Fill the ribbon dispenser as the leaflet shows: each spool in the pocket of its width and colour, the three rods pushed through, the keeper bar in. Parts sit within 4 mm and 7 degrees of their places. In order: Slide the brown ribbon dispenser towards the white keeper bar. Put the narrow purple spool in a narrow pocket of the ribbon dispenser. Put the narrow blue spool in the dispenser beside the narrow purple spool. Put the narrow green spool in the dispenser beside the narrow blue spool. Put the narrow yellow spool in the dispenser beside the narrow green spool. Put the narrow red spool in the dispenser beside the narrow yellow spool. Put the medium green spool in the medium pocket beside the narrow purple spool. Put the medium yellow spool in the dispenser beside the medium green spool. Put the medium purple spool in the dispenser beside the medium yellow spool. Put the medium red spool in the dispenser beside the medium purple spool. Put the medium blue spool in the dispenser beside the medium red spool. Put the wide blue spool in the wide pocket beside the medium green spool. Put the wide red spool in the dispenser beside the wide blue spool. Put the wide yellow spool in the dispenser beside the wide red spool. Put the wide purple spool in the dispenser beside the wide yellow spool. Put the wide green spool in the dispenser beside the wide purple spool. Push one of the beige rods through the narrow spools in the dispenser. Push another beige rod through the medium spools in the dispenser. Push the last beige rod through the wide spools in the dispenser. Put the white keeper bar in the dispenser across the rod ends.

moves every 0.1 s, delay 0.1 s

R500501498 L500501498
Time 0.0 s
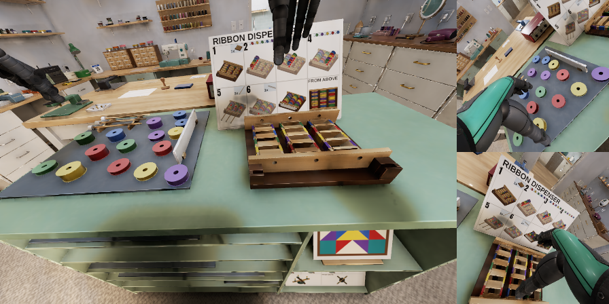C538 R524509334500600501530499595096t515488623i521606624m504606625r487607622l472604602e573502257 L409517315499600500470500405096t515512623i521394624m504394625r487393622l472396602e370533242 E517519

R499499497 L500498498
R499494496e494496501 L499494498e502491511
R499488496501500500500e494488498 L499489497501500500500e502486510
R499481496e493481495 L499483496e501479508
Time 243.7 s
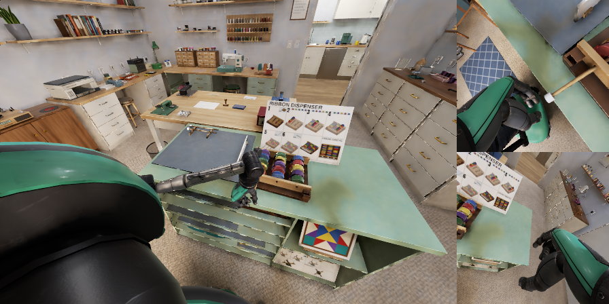C540 R619550291500600500559500581046t515505624i515589626m507544574r490540566l478539560e599492181 L519635333547587483581450469014t515468624i524439626m506439625r490460566l479461560e434587308 E536538

L498501499
hold
L499500501
L501500507499500500500
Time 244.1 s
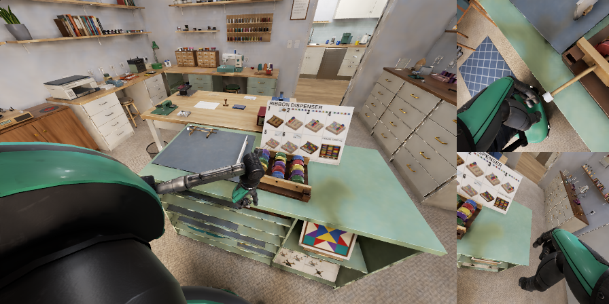C540 R619550291500600500559500581046t515505624i515589626m507544574r490540566l478539560e599492181 L519635333547587483581450469014t515468624i524439626m506439625r490460566l479461560e434587308 E536538

L504500513
L506500518
L507500521
L507499522
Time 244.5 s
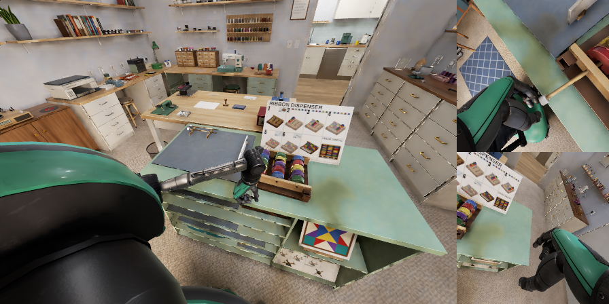C540 R619550291500600500559500581046t515505624i515589626m507544574r490540566l478539560e599492181 L521635340547587482581450470014t515468624i524439626m506439625r490460566l479461560e438586310 E536538

L507499522
L507499522
L506499521
L505499519
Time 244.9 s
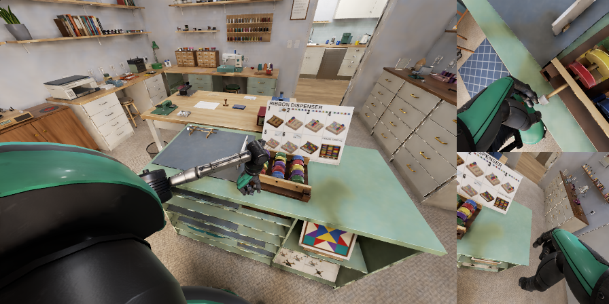C540 R619550291500600500559500581046t515505624i515589626m507544574r490540566l478539560e599492181 L525635350547587482581450470014t515468624i524439626m506439625r490460566l479461560e444585313 E536538

L505500517e527491510
L504500514
L503499511
L502500508
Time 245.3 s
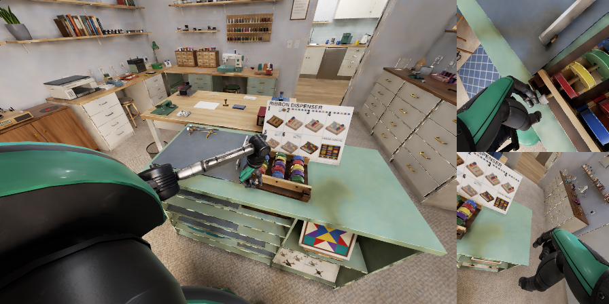C540 R619550291500600500559500581046t515505624i515589626m507544574r490540566l478539560e599492181 L528634357547587482581450470014t515468624i524439626m506439625r490460566l479461560e448582315 E536538

L502500507
L501500504
L499500501
hold
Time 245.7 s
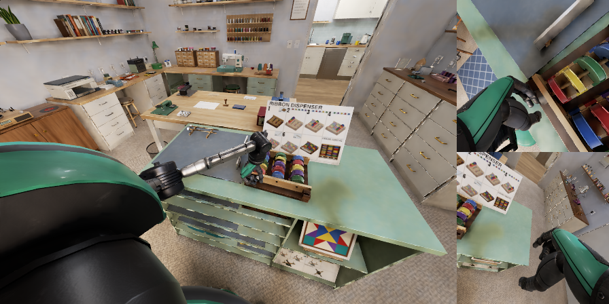C540 R619550291500600500559500581046t515505624i515589626m507544574r490540566l478539560e599492181 L529634360547587482581450470014t515468624i524439626m506439625r490460566l479461560e450582316 E536538

hold
L496497494t500501500i500498499m500498500
L495491489t500504500i500494499m500494500
L495479490i500495500
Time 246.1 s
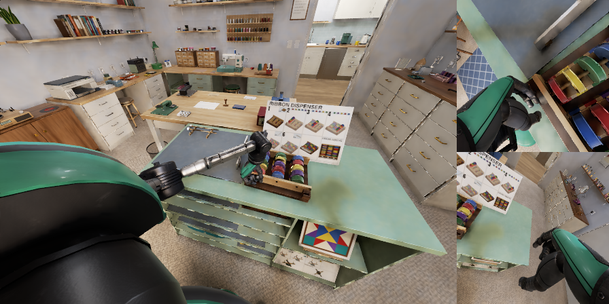C540 R619550291500600500559500581046t515505624i515589626m507544574r490540566l478539560e599492181 L528633359547587483581450470015t515468624i524438625m506438625r490460566l479461560e448582315 E536538

L496467493m500497500
L494462493t500502500
L492465490e506486512
L492473490e504483513
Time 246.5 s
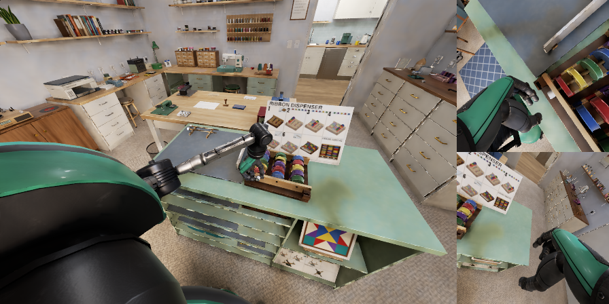C540 R619550291500600500559500581046t515505624i515589626m507544574r490540566l478539560e599492181 L526620356547587483581450470023t515472624i524434625m506434625r490460566l479461560e446579318 E536538

L493483492e505484512
L496492495e509489508
L498498497
hold
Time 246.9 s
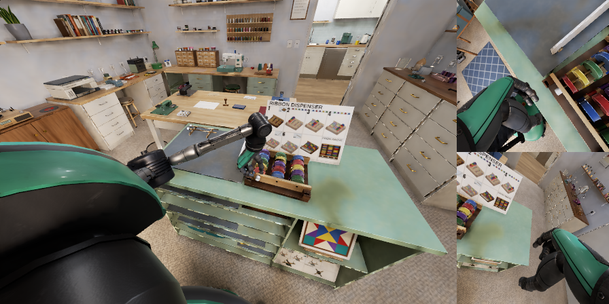C540 R619550291500600500559500581046t515505624i515589626m507544574r490540566l478539560e599492181 L525613353547587483581450470023t515472624i524434625m506434625r490460566l479461560e443574320 E536538

hold
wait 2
B500501499
B499506496
B497512491
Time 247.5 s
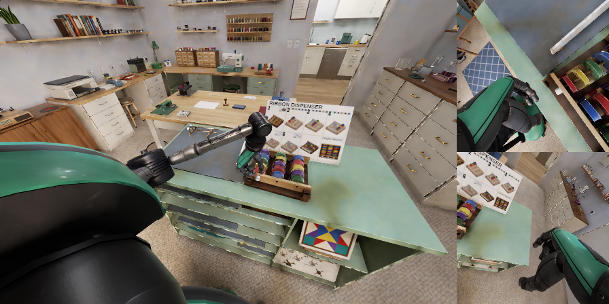C540 R619550291500600500559500581046t515505624i515589626m507544574r490540566l478539560e598492181 L525613353547587483581450470023t515472624i524434625m506434625r490460566l479461560e442574321 E536538

B496519485
B495525480
B495532475
B494537470
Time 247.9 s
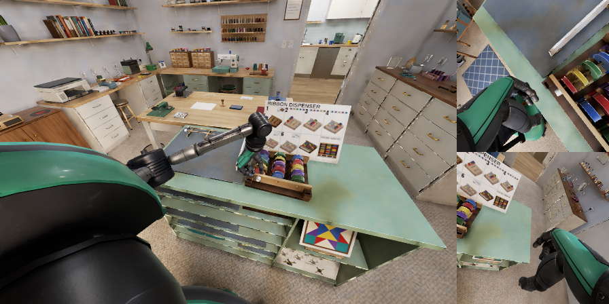C540 R619550291500600500559500581046t515505624i515589626m507544574r490540566l478539560e596492181 L525613353547587483581450470023t515472624i524434625m506434625r490460566l479461560e442574322 E536538

B493542466
B492546463
B492550460
B491553458
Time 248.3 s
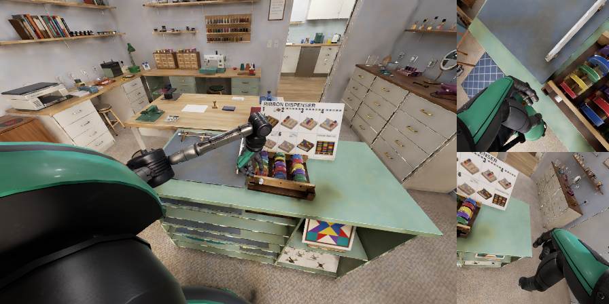C540 R619550291500600500559500581046t515505624i515589626m507544574r490540566l478539560e595492181 L525613353547587483581450470023t515472624i524434625m506434625r490460566l479461560e442574323 E536538

B491555456
B491556455
B491557455
B490556455
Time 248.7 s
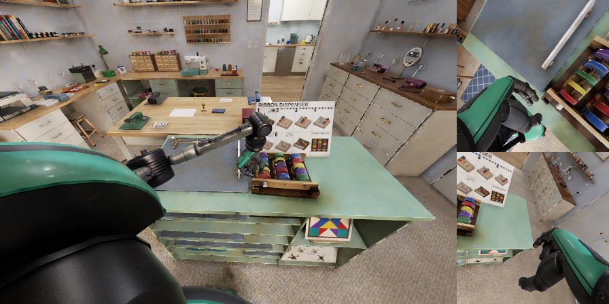C540 R619550291500600500559500581046t515505624i515589626m507544574r490540566l478539560e596492181 L525613353547587483581450470023t515472624i524434625m506434625r490460566l479461560e443574323 E536538

B489558456
B489556458
L512501497500500501500 B492550460
B493544462
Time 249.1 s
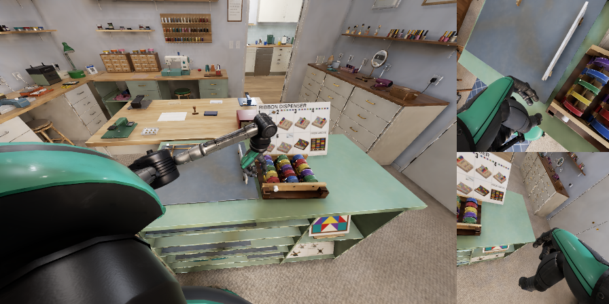C540 R625549291501600500559500581046t515505624i515589626m507544574r490540566l478539560e607495179 L531613353548586483581449470023t515472624i524434625m506434625r490460566l479461560e457575322 E536538

R511504496 B494540466
B495536471
B495532475
B495526480
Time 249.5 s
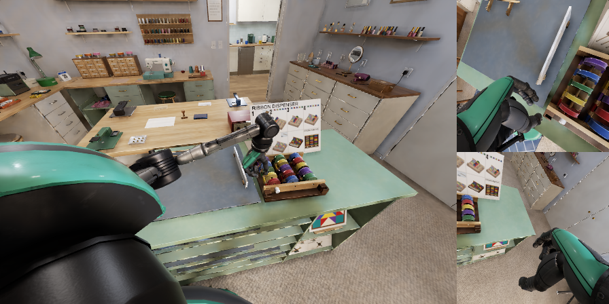C540 R625550291499600500559500581046t515505624i515589626m507544574r490540566l478539560e605495180 L531613353547586482581450470023t515472624i524434625m506434625r490460566l479461560e454575321 E536538

B496520485
B498513490
B499506495
hold
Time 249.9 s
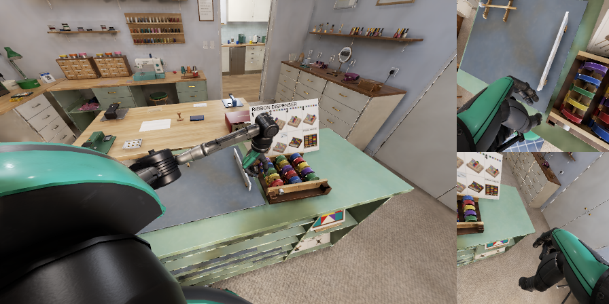C540 R625550291500600500559500581046t515505624i515589626m507544574r490540566l478539560e608495180 L531613353547586482581449470023t515472624i524434625m506434625r490460566l479461560e455575320 E536538

hold
L500500497
hold
hold
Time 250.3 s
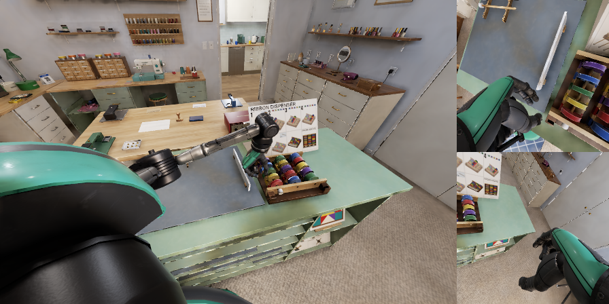C540 R625550291500600500559500581046t515505624i515589626m507544574r490540566l478539560e607495180 L531613353547586483581450470023t515472624i524434625m506434625r490460566l479461560e454575320 E536538

hold
hold
hold
hold
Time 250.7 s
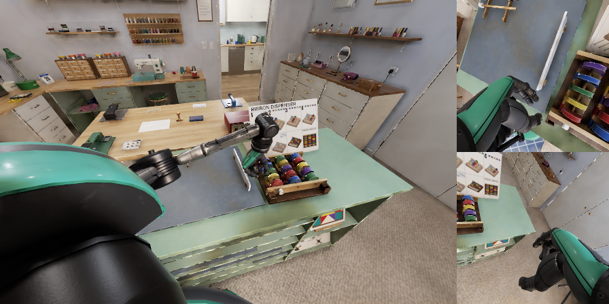C540 R625550291500600500559500581046t515505624i515589626m507544574r490540566l478539560e607495180 L531613353547586482581450470023t515472624i524434625m506434625r490460566l479461560e454575320 E536538

hold
R498501498500500500500 L491500502501501501500
L482499506502503502500
R500501497 L470499512503506503500
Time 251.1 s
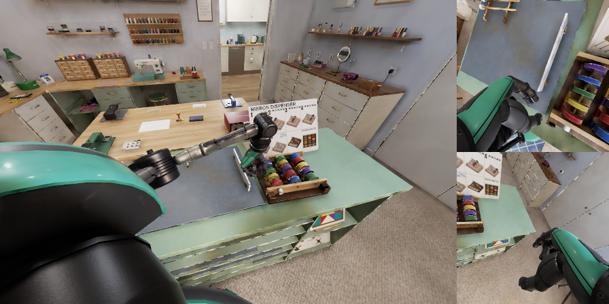C540 R624551291499600500559501581046t515505624i515589626m507544574r490540566l478539560e607495180 L527613354546587483581451468023t515472624i524434625m506434625r490460566l479461560e451574320 E536538

L460500516504508503500
L451501520506509505500
L445501522507510506500
L443502523507511507500
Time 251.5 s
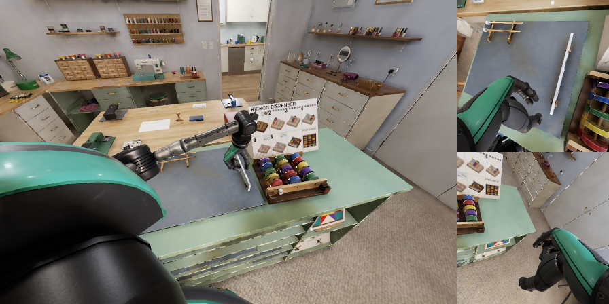C540 R624551291499600500559501581046t515505624i515589626m507544574r490540566l478539560e607495180 L507613363538591484579459454023t515472624i524434625m506434625r490460566l479461560e436569319 E536538

L443503523507512507500e457473492
L443504523507513507500
L443504524508513507500
L443505523509514507500
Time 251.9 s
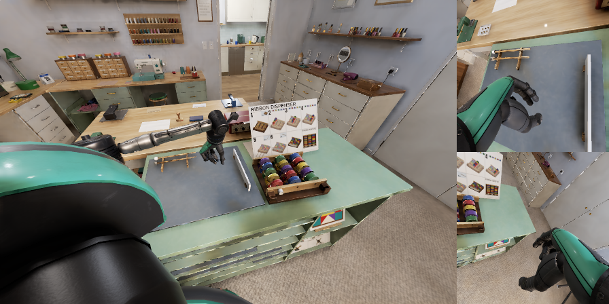C540 R624551291499600500559501581046t515505624i515589626m507544574r490540566l478539560e607495180 L483615374526596488572472436023t515472624i524434625m506434625r490460566l479461560e418557315 E536538

L443506523509514507500
L443507522509514508500
L443508522509515508500
L443509522510515508500
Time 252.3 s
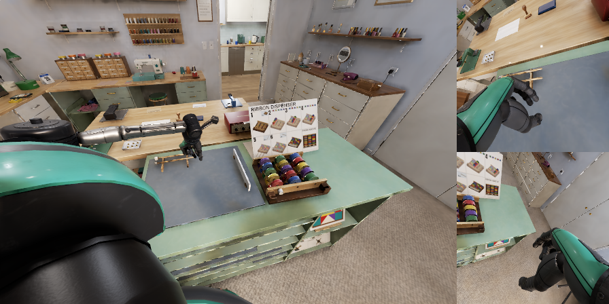C540 R624551291499600500559500581046t515505624i515589626m507544574r490540566l478539560e607495180 L459618385514599495558488419023t515472624i524434625m506434625r490460566l479461560e406542308 E536538

L443509522511516509500
L444510521511516509500
L446511520510515508500
L453511517509514507500
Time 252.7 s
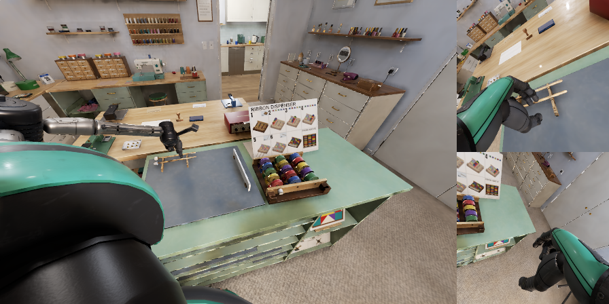C540 R624551291499600500559500581046t515505624i515589626m507544574r490540566l478539560e607495180 L435622396502600508537506407023t515472624i524434625m506434625r490460566l479461560e402530304 E536538

L461509512508512507500
L472507507506508505500
L483505503504505503500
L492503500
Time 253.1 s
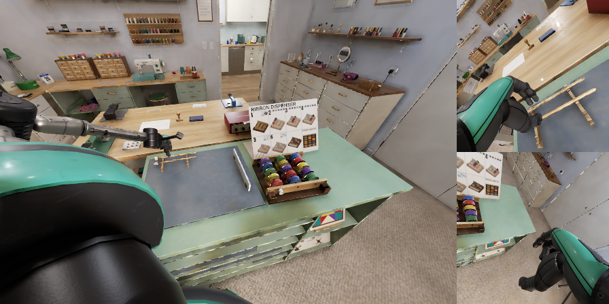C540 R624551291499600500559500581046t515505624i515589626m507544574r490540566l478539560e607495180 L422625401496599516523516404023t515472624i524434625m506434625r490460566l479461560e402529304 E536538

hold
L501500496
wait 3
L502499496
L503499495
